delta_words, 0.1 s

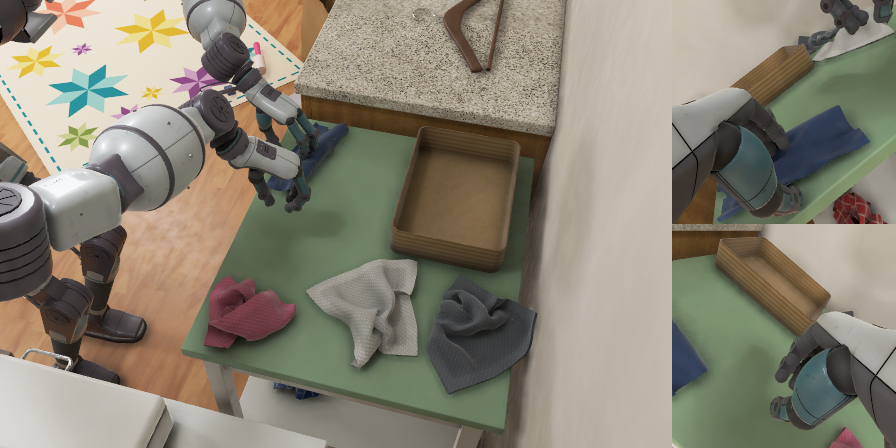R -119 971 900, 0 100 0, 100 0 -6, 21, tips 22 37 153, 30 78 155, 6 79 154. L -111 1047 1130, 22 97 -12, -86 25 44, 55, tips 21 -20 153, 30 -95 155, 6 -96 155. Camera 1079, 0 76 65, 100 1 0

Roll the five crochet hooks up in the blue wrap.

R right 0 open 1t500500500i500500500m500500500 L down 1 tipaway 0 open 1t500500500i500500501m500500500
